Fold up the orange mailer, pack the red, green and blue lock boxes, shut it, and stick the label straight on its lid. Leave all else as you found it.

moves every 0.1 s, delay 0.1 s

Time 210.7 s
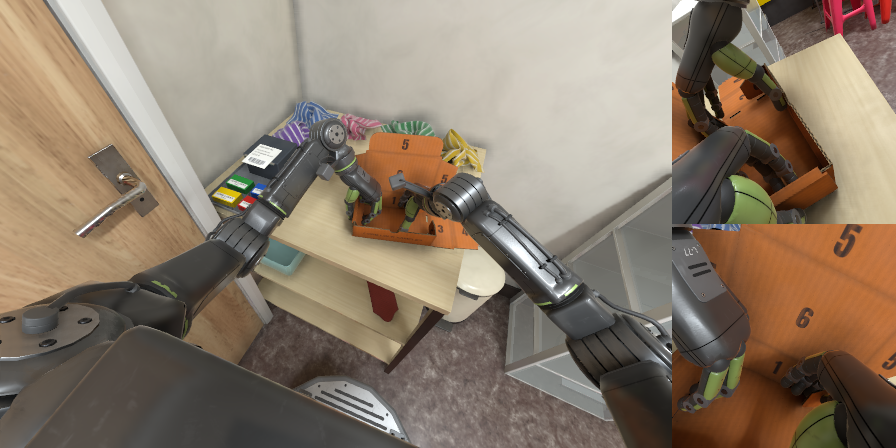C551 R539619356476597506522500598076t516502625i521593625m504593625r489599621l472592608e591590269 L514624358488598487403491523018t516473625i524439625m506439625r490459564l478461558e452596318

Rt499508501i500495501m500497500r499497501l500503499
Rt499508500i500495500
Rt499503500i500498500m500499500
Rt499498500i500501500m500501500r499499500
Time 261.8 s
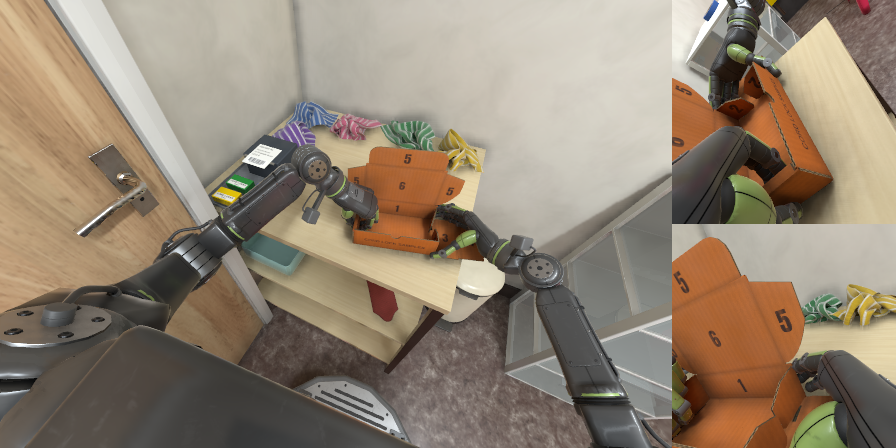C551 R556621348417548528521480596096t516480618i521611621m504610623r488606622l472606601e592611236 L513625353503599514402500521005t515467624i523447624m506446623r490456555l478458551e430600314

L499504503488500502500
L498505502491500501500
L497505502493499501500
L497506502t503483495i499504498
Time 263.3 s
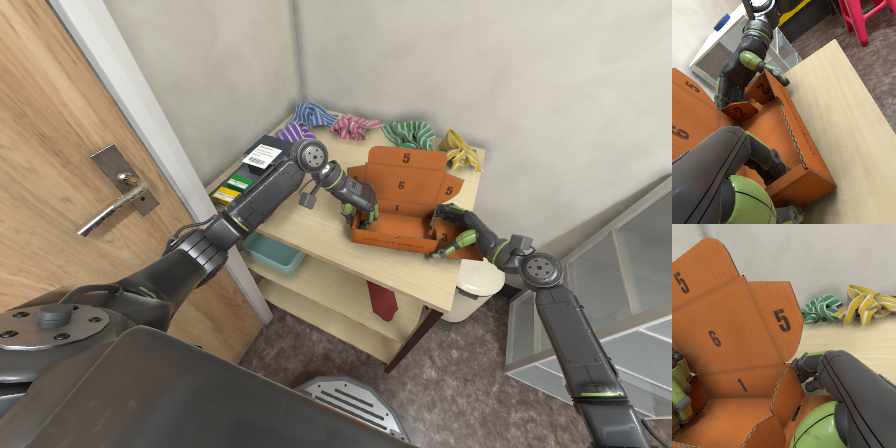C551 R556621348417548528521480596096t516479618i521611621m504610623r488606622l472606601e592611236 L513624353508600502403507521007t514470625i522449623m506447622r490456555l478458551e432599315

hold
Rl500499501
hold
L496509501
Rt496502500l500498501 L496512501
L496515502
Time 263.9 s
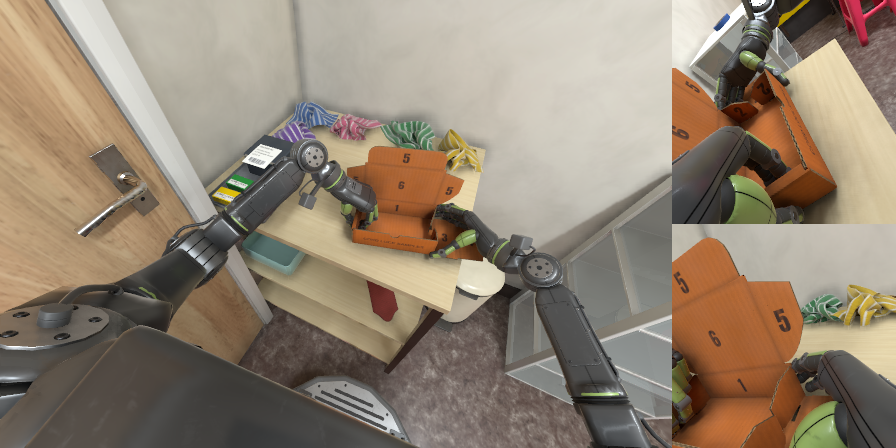C551 R556621348417548528521480596096t516479618i521611621m504610623r488606622l473604602e592611236 L513625353508600502403507521007t514470625i522449623m506447622r490456555l478458551e431599315

L496517502t502480494i500501499
L496519501
L496520501495499500500
L496521501
L496522501
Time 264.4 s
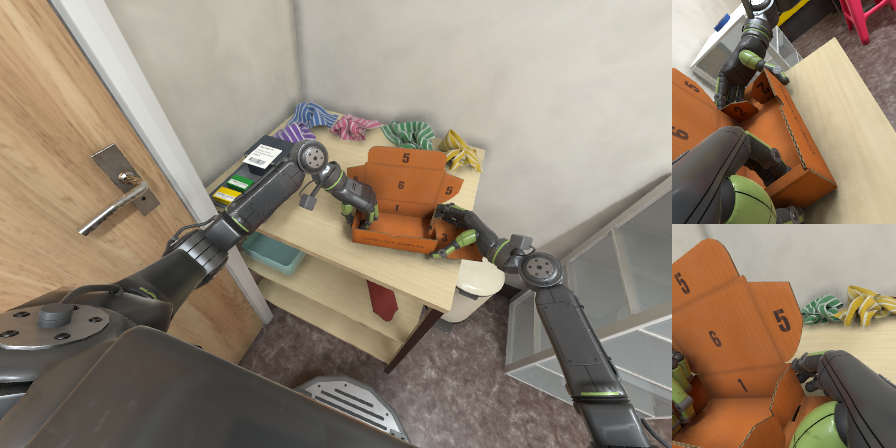C551 R557621348417549528521480596096t516479618i521611621m504610623r488606622l473602603e592611237 L514625354508600503403507522007t514471625i523449623m506447622r490457554l478458551e432600316

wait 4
L495522501
hold
hold
Rt499501501i500496502
R500501500t501500500i500499500l500500501
Rt498499499i500500499m500501499r500501499l500501500
L496522501
Rt500499500l499501500
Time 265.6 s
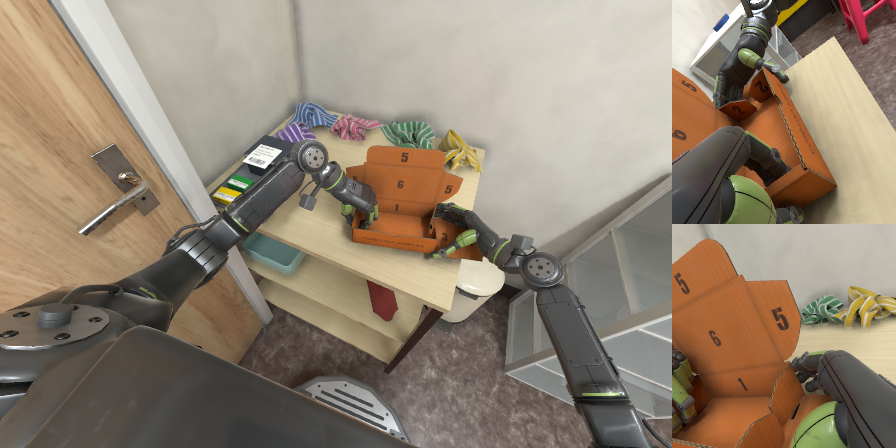C551 R556620348417549528520480596096t515479617i522613620m504610623r488607621l474604602e592611237 L514625354508600503403507522007t515470625i523449623m506447622r490457553l478458551e432600316

Rt502502501
R501502502i500498501l499499501
Ri499498502l499498501
Rt500501501l498498501
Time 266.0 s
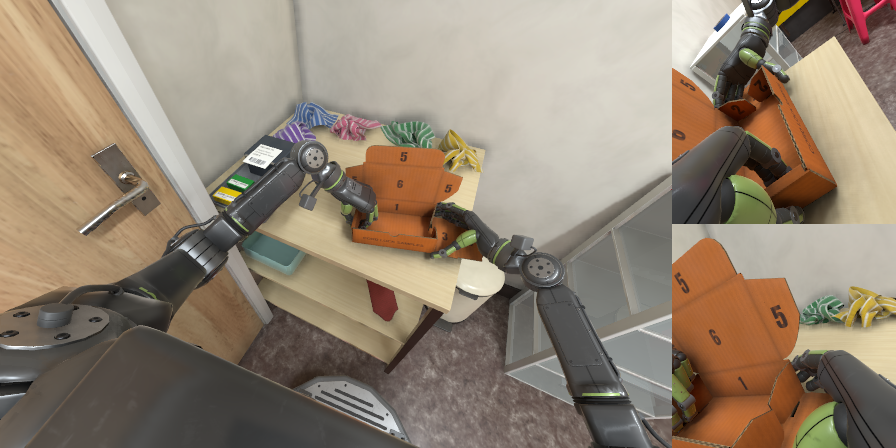C551 R557620348417549528520479596096t516480618i522614620m504611622r488607621l475604602e592611237 L514625354508600503403507522007t515470625i523449623m506447622r490457553l478458551e432600316

Rl498497502 L496520501t502482495i500500501m500499501
Rt499500500i500496501 L496515501t502484496i500499501m500498501
Ri500496501l498496502 L496511501t501485496m500498501
Rt499501500l498497501 L497508501t501486496i500499500m500498500
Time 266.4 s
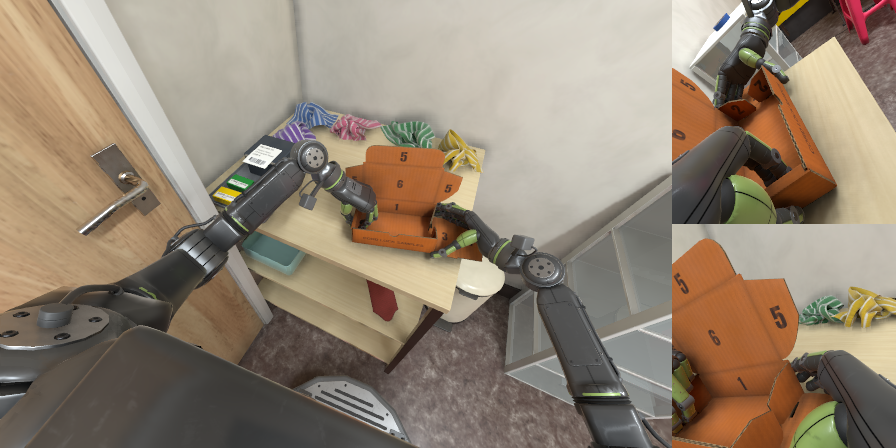C551 R557621348417549528520479596096t516480618i521613621m504611622r488607621l474603603e592611237 L513625354508600503403507522008t514470625i523448624m506446623r490457554l478458551e432599316

Ri500497501 L497506501t502487496m500498500
Ri500498501l497501499 L497504501i500499500
Rl497502499 L497503501t502488497m500499501
Rt500502501l499498501 L498502501
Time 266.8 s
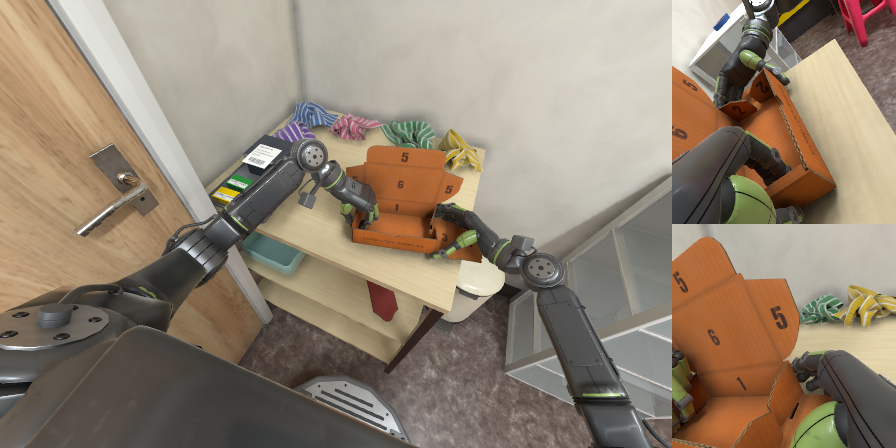C551 R557621348417549528520480596096t516479618i521612621m504611622r488607621l473603602e592611236 L513624353508600501403507521009t514470625i523447624m506444623r490456555l478458551e432599315

Lt502489497
Rt500502501l500495502 L498502501r500501502
Rl500495503 L498502500l501500501
Rt499503500i501498501l501494503 L499499499500500500500
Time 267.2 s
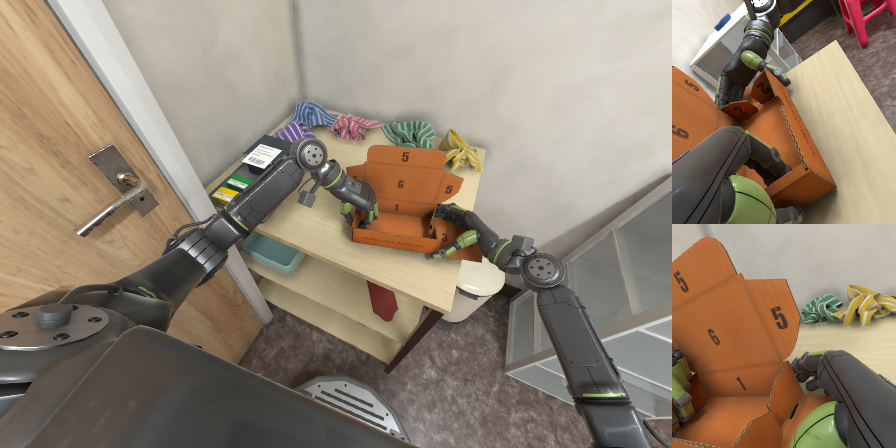C551 R557621347417549528520480596096t517479618i521612621m504611622r488607621l473601603e592611236 L513624353508600500403508521009t514470625i523447624m506443624r490456555l478458551e432599315

Rl500497502
Rl501495502 L500500499
Rt498503501l501493503
Rl501492503
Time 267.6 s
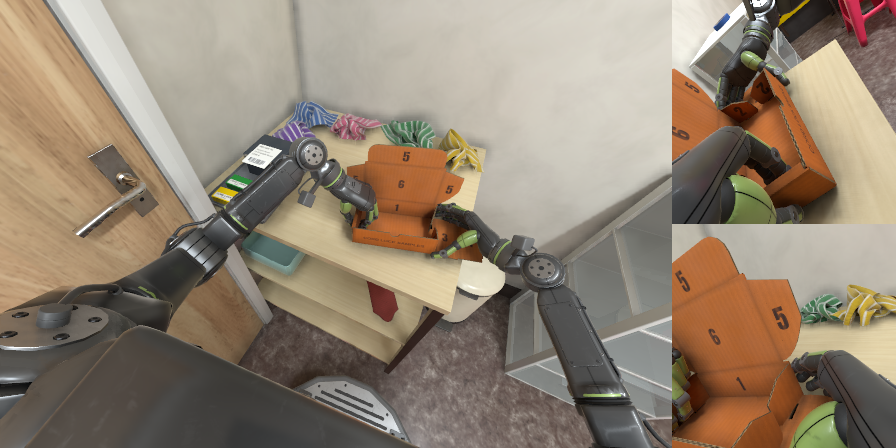C551 R557621347417549528520480596096t517480618i521612621m504611622r488607621l474600604e592611235 L513624353507600501403507521009t515469625i523447624m506443624r490457556l478458552e431599315

L500502499
R499499499t498504501l501493503 L500510500498499499500
Rt498505502i501499500 L499516500496499499500
L498512500
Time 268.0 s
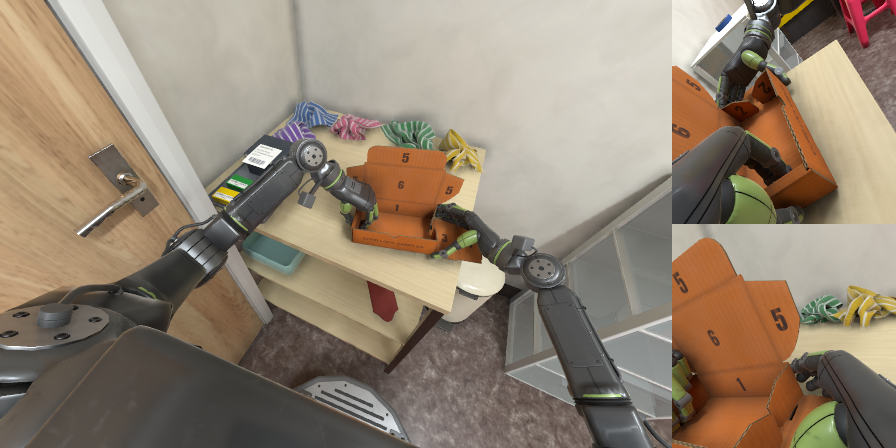C551 R557621348417549528520479596096t516480618i521611621m504611622r488607621l475600604e593611236 L513624354509600500403509521010t514471625i523447624m506443624r490457555l478458552e432599315

Rl500492503 L498508500
R500500501500500500500l500491503 L500501501500500500500
L500501501
R499499500i501499501
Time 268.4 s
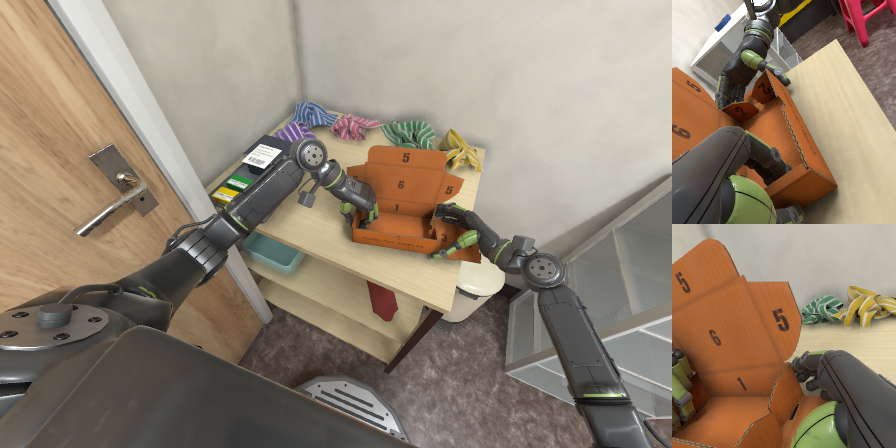C551 R557621347417549528520479596096t514481619i521612620m504611622r488607621l476594606e592611235 L513624354508600502403508521010t515470625i523447624m506443624r490457556l478458552e431599315

Rt501503501
hold
Rl498497502
Rt502502501i501497501 L499505500498499499500
L498513500496499500500
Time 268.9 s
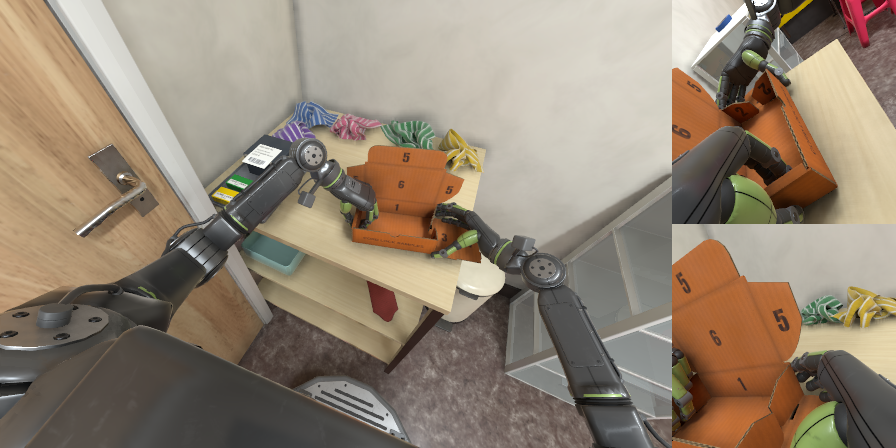C551 R557621347417549528520479596096t514481619i521613620m504611622r488607621l476594607e592611235 L513624354509600501403509521010t515470625i523447624m506443624r490456555l478458552e431599315

L498514499495499501500
Rt502502500i501497501 L497510499
Rl497497501 L497506500
Rt502501500l497498501 L497505500
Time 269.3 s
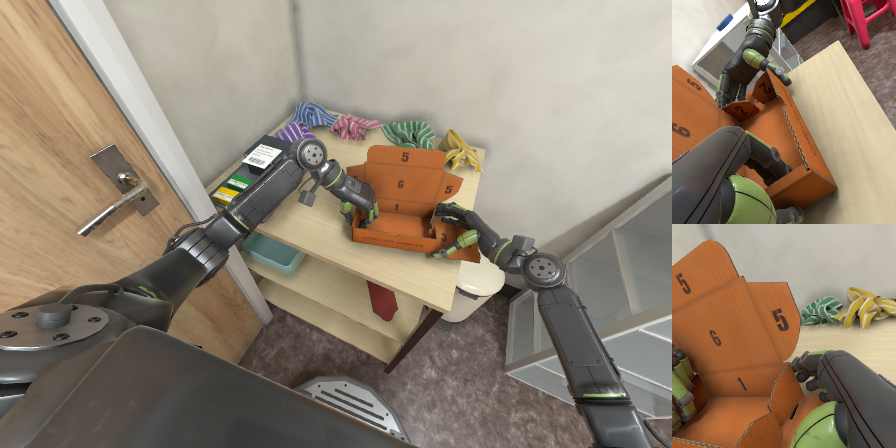C551 R557621348417549528520479596096t516481618i522612620m504611622r488607621l476593607e592611236 L513624354508600499402508521010t514470625i523447624m506443624r490456555l478458552e432599316

Ri501497501l497499500 L498503500
L498502500
hold
L498501500
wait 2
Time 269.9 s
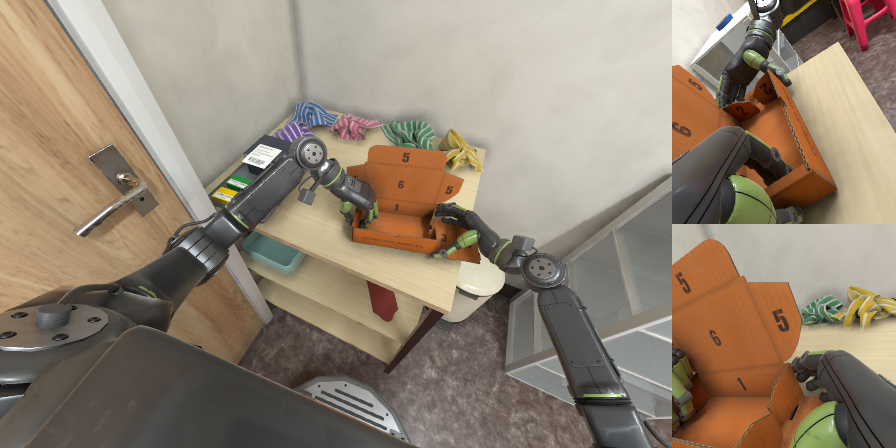C551 R557621347417549528520479596096t516481618i521612621m504611622r488607621l476593607e592611235 L513624353508600498402508520010t514470625i523447624m506443624r490456556l478458552e432599315

Rl498498501
L499500499
Rl498497501
hold
Ri501498501
Ri501499501 L499501500
Rl497497501
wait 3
Rt501502501l498497501
hold
Ri500498501
hold
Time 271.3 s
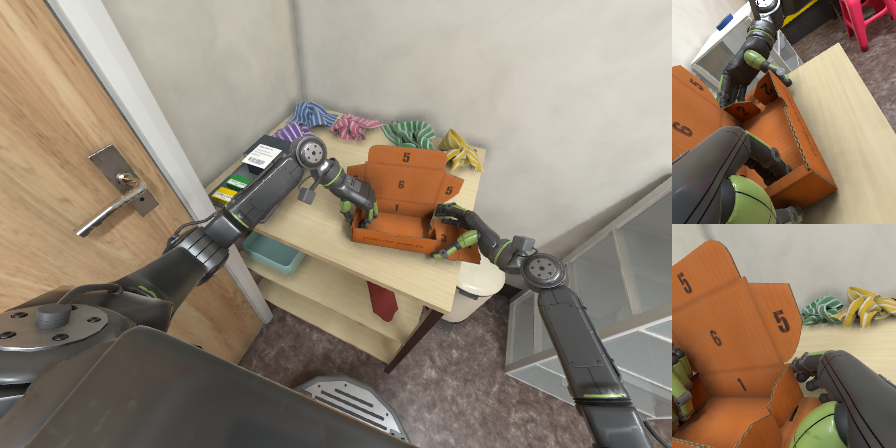C551 R557621347417549528520479596096t516480618i521612621m504611622r488607621l475591607e592611235 L513624353508600498402508520010t514470625i523447624m506443624r490456556l478458552e432599315

Rl499497501
Ri501498501
Rt500502501
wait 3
Ri501499500
Rt500503501
hold
Rt500495499i501512491m500512492r500516490l502512495 L499500499t502490498i500499501m500499500r500501501l501501501
R501499499t500489494i501512490l501518490 L499498500t501494499i501495501m500496501r500502503l501502503
Ri500512491m500510493l502517489 L499497500t501500499i501491501m500493501r500503507l501503504
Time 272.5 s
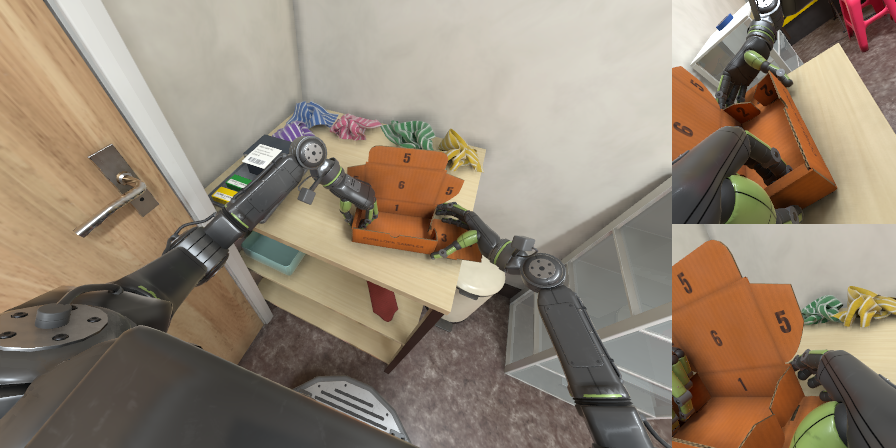C551 R557621347417549528520480596096t516475617i522620614m504620616r488619614l476602602e592611235 L513623353508600497402508520009t514468625i523445625m506442624r490457557l479459553e432598315

Ri499504497m500504497r500505496l501512491 L499496500t501503500i501491501m500494501r500503508l500501505
Rt499497497i499501500m500502499l499511492 L499497499r500502507
Rl498508494 Lr500501505l500500503
Ri500499501l499505495 Lt500501500r500500504
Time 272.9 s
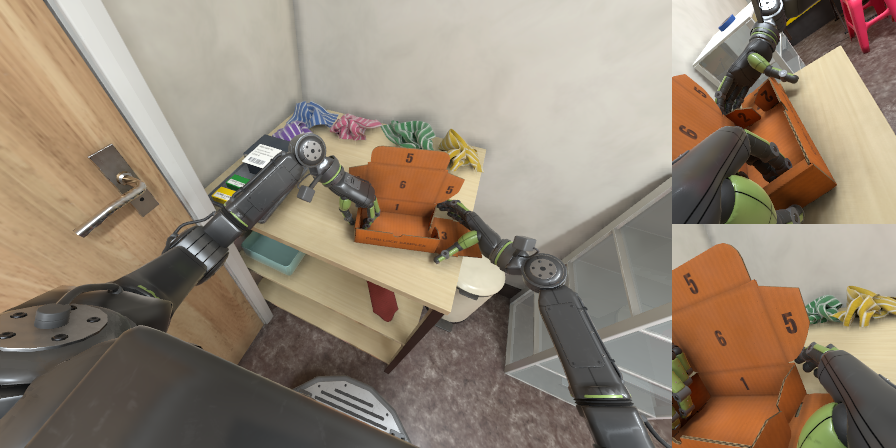C551 R557621347417549528520480596096t515469612i521625611m504624613r488624610l472618591e593611235 L513622353508600497402509520019t515470625i524436626m506436625r490461565l479461559e432598316

Ri500499501l499503497
Ri500499501 Lr499499503
hold
hold
R509500501 Lt500495500i500507500m500505500r500499500
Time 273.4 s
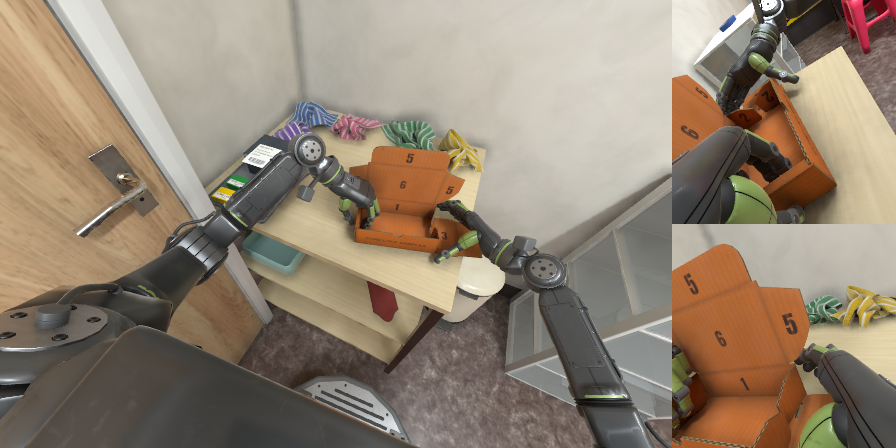C551 R557621347417549528520480596096t515469612i520624612m504624613r488624610l471621588e593611235 L513622353508600497402509520019t515471624i524436626m506436625r490460567l479461559e432598316

R520501502
R532499497 Lt500495500i499507499m500505500
R540495491t500505503i500494505m500494505r500495504l501494506 Lt500496500i499507499m500505500
R540486488500499499500t500511507i500488509m500488509r500489508l501489510 Lt499500500i500506500m500505500
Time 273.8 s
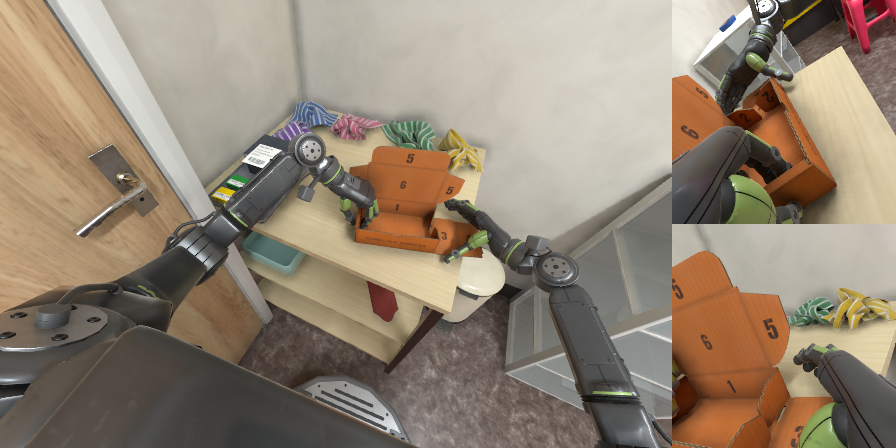C551 R568621346417549528520480596096t515469612i521623613m504624614r488624610l471621589e596609234 L513622353508600497402509520009t515466625i524443626m506442625r490459566l479461559e432598315

R535480488501497497500t500512507i500487508m500487508r500489508l501489510 Lt500501500i500501500m500505500
R527480491501493494500i500485508m500487507r500489507l500489508 Lt500498499i499503499m500501499
R521483495502489492500t500504502i500486505m500487504r500488505l500491506 Lt501492498i499504498m500502498r500500499l500500499
R517485497503487490500t500503502i500488503m500488502r500488503l500493504 Lt501490497i499505498r500500497l501500497
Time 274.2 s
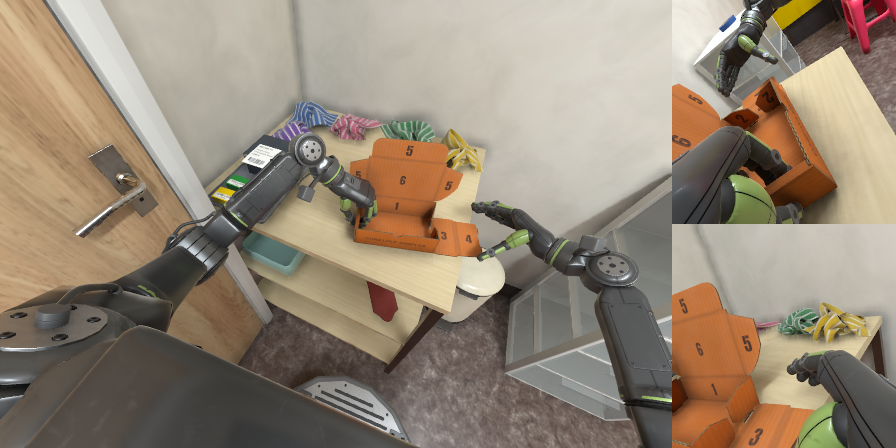C551 R582614342419554522512478597096t515481619i521607623m504608624r488610620l472605602e602602236 L513622353508600497402509520007t515467625i524445626m506445626r490459566l479461559e432598316

R515487498503487490500t500505503i500495501m500494501r500490501l500495503 Lm500503499
R514488498502487490500t500508504m500495500 Lr500500497l501499497
R512489499502487490500t500513503i501504498r500497500 Lr500500497
R510490500502487490500i501504498 Ll500500498
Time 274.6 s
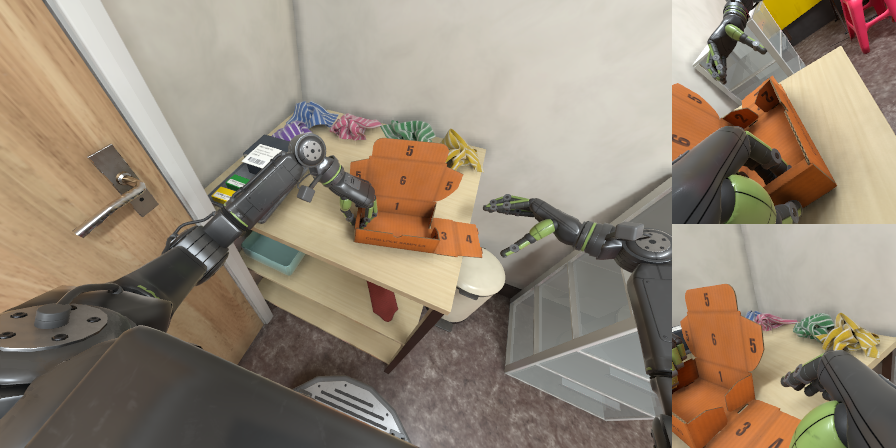C551 R589609341424565509489474596093t515488623i520595627m504598625r488599621l472598606e606595244 L513622353508600497402509520005t515465624i524445626m506445625r490459562l479460556e432598315

R508492502503487490500i500504498 Li499505498r500500497l500500498
R506494503503487489500i500504498
R503496503502488490500t500501500i500508498
R501497502501493494500t500506501i500506498m500498500 Lr500499498l500499499
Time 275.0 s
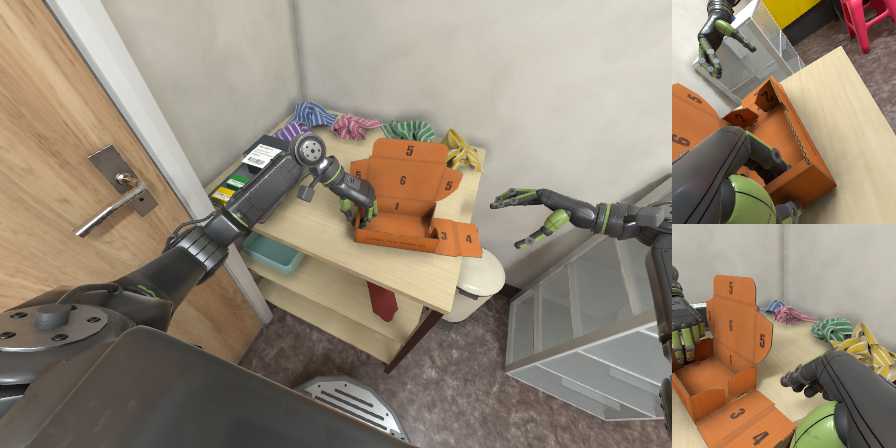C551 R593607341435576498466474590084t515497624i521595627m504597625r488598621l472598606e607587254 L513622353508600497402508520005t515465624i524445626m506445625r490460559l479460554e432598315

R500498500t500499500i500504498m500500501
Rt500499500i500498499m500501500
Ri500497500m500501500
Rt500499500 Li499506498r500499499l500499499
